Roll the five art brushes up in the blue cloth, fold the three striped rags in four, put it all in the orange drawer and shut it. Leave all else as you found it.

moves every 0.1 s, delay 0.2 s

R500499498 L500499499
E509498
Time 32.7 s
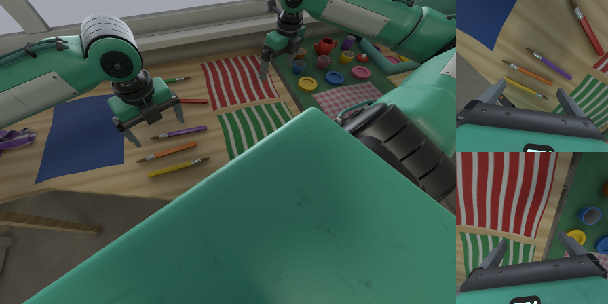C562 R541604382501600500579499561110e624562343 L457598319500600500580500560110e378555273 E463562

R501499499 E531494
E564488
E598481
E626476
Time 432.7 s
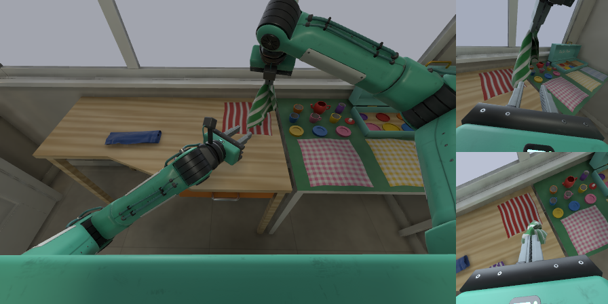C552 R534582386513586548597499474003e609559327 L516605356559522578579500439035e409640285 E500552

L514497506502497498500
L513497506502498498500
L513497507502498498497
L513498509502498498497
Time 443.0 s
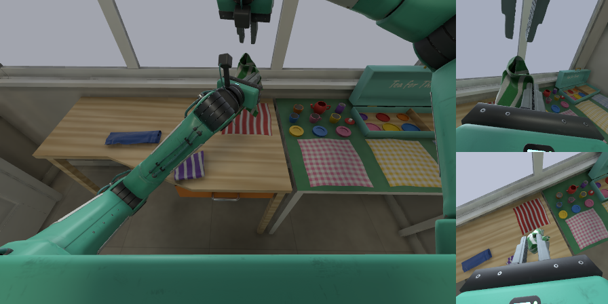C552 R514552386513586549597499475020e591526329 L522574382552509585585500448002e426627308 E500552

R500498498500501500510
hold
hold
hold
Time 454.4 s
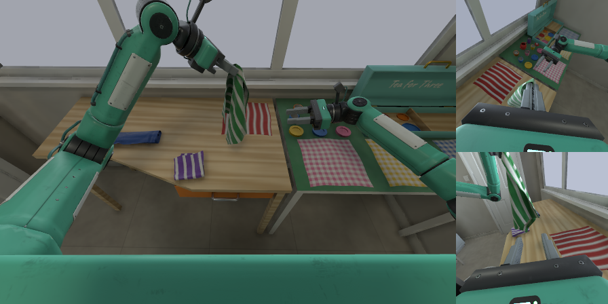C552 R553612379402520506507502600041e640597289 L505566373572564528537499407002e408596324 E500552

R483501500500488502500 L495498489500510498500
R483502499500488501500 L495498489500509498500
R484501499500488501500 L495498489500509499500
R484500499500488502500 L496498488500510499500
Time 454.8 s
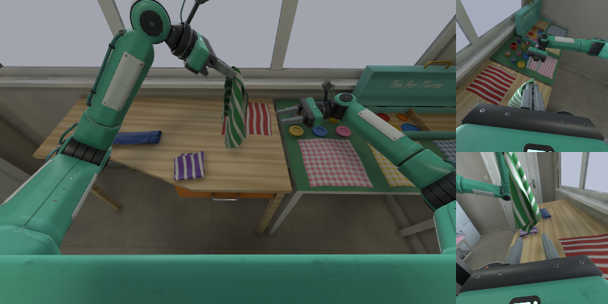C553 R545614379402517487487502599041e631599298 L503566369577562516522498403002e406597323 E500552

R484502499500488502500 L496498488501510499500
R484502499500488502500 L496499489501509498500
R484501499500489501500 L496498490500509498500
R485501499500489501500 L496499490500509499500
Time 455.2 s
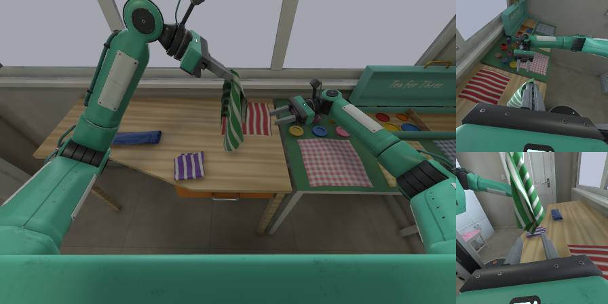C553 R539615379406513470470502595041e622601307 L502565364580560507509499400002e406598322 E500552

R486501499500490501500 L496498490500509499500
R486501499500490502500e475495520 L496498490500508499500
R487500499500490501500e474495519 L496498491500508499500
R488501499500491501500e474496518 L497498491501507499500
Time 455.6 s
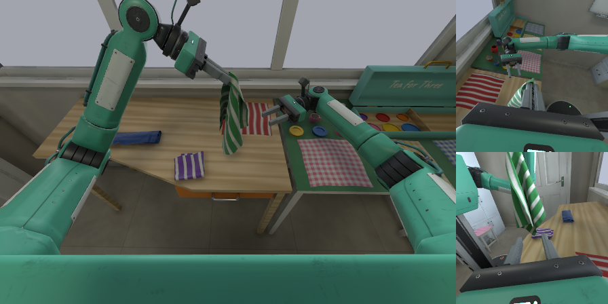C553 R534616379410512458458501591041e612600314 L501565361581559498498499400002e406599322 E500552

R488501499500492501500 L497498492501507499500
R490501499500492501500 L497499492500506499500
R491499499500493501500 L498499493500506499500
R492500498500494501500 L498499493500505499500
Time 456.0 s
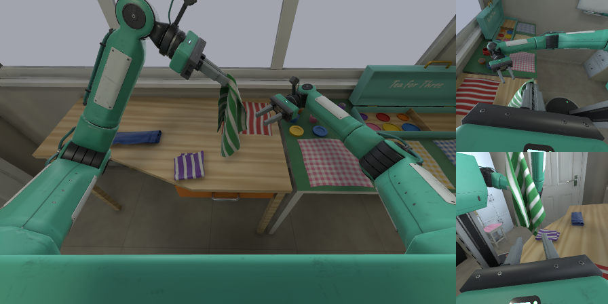C553 R530616380416510447447501585041e603598320 L499564358581558490488499401002e406599322 E500552

R492500498500495501500 L498499494500504500500
R494500498500495500500 L499499495500503500500
R495499498500496500500 L499499496501503500500
R497499499 L499499497
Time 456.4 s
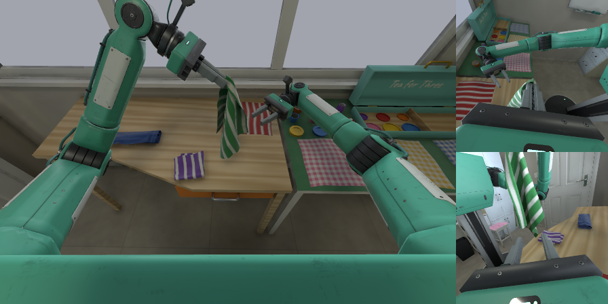C553 R527617379420509440440500580041e596597324 L499564356580558485482499402002e407599322 E500552

R498499499501499500500 L499498497500501500500
hold
hold
hold
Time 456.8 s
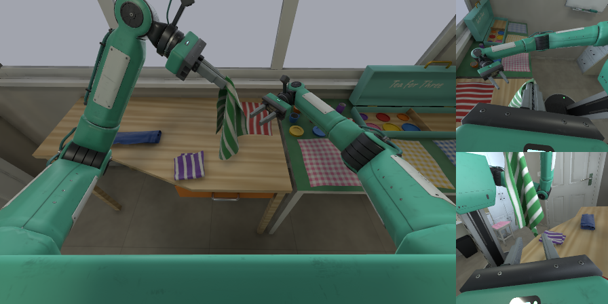C553 R526617379422509438438500579041e594597325 L499564355580558484480500402002e407599322 E500552

hold
hold
hold
hold
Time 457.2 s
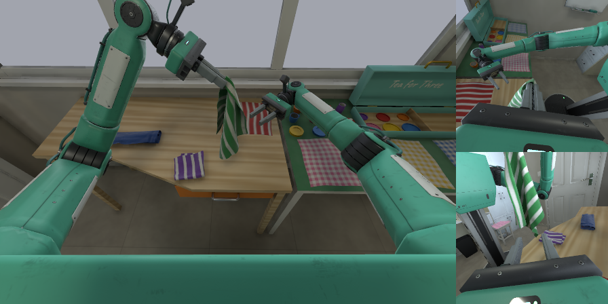C553 R526617380422509439438500579041e594597325 L499564356580558484480500402002e407599322 E500552

hold
hold
R500500498 L501500499
hold
hold
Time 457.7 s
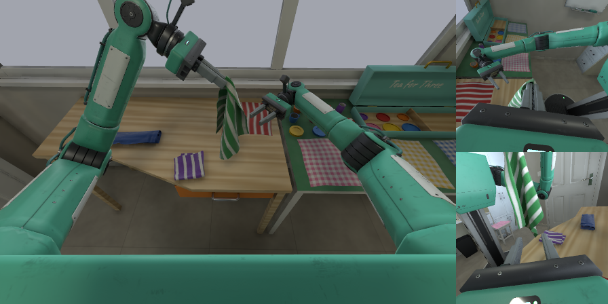C553 R526617379422509439438500579041e594597325 L499564356580558484480500402002e407599322 E500552

hold
hold
hold
hold
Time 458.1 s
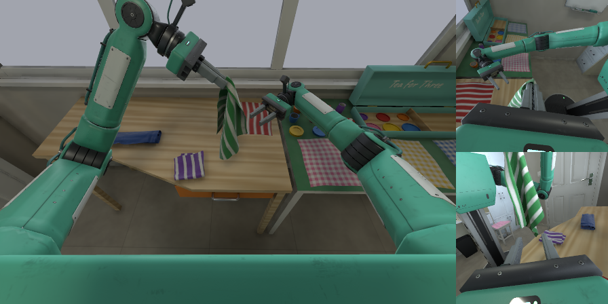C553 R526617379422509439438500579041e594597324 L499564356580558484480500402002e407599322 E500552

hold
hold
hold
hold
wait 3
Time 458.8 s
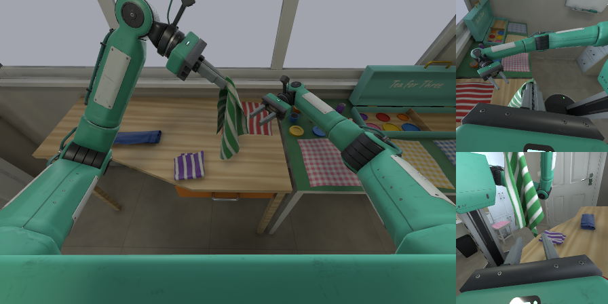C553 R526617379422509439438500579041e594597324 L499564356580558484480500402002e407599322 E500552

hold
hold
R500498496500502500500
R500498493500504500497
R501498491500506501500
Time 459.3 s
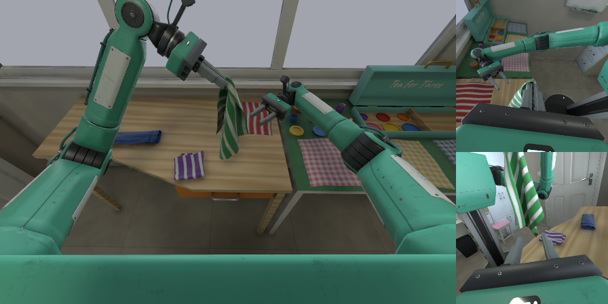C553 R526617379421509439439500579041e595597324 L499564356580558484480500402002e407599322 E500552

R500497490500507501500
R499497489500509500500
R499497488500510500500
R500497486500510500500
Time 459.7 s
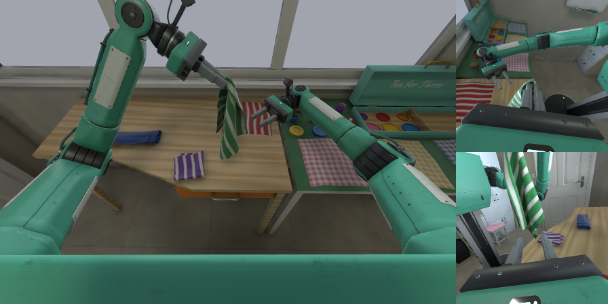C553 R526616375414509449449500586038e605601318 L499564356580558484480500402002e407599322 E500552

R500497486500510500500e525506480
R500497487500510501500e523504481
R499498487500510501497
R499498487500509500500
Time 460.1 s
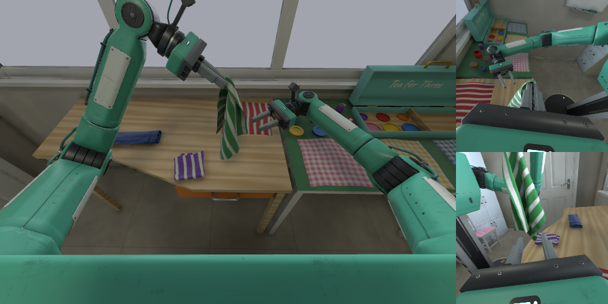C552 R526615370409509461460500592038e616604309 L499564356580558484480500402002e407600322 E500552

R499497488500508500500
R499497489500507500500
R499498490500506500500
R499498491500505500500
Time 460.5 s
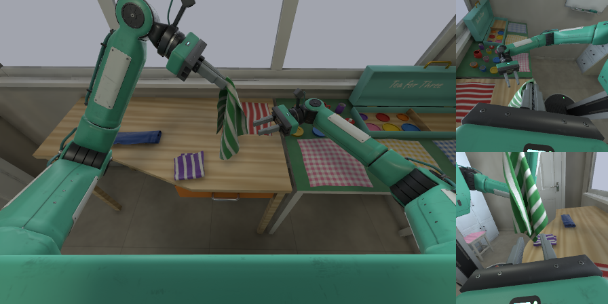C552 R525614365404509473473500596035e624606301 L499565356580558484480500402002e407600322 E500552

R499499493
R497499495500501500497
R495499496
R492500496
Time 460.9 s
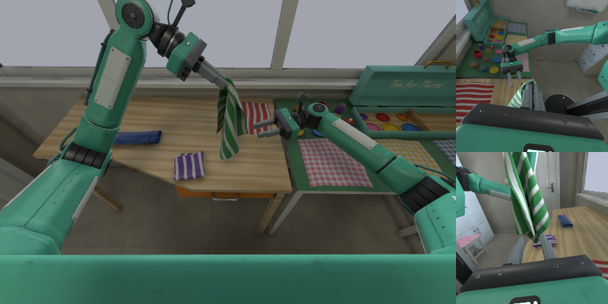C552 R525614363403509476476500597033e627607297 L499565356580558484480500402002e407600322 E500552

R490500496
R489500496
R488500496500500500497
R487501496e495501505
